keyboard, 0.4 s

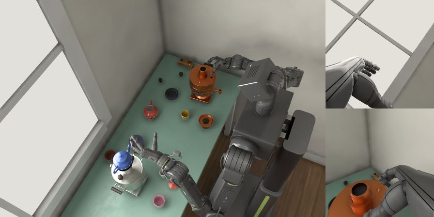R 149 1485 1216, -64 76 -8, -13 0 99, 69, tips 13 -1 104, 20 80 105, 5 80 105, -9 34 55, -18 33 50. L -182 1164 609, -27 -2 96, 92 30 26, 81, tips 13 10 103, 18 -89 104, 3 -90 105, -11 -90 102, -24 -88 86. Base. Camera 1748, -8 84 54, 100 9 0

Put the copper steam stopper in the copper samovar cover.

R> a9 r49 w21 i4 q1 l2 x28 thumb 0 8 0 index 0 -7 0 middle 0 -6 0
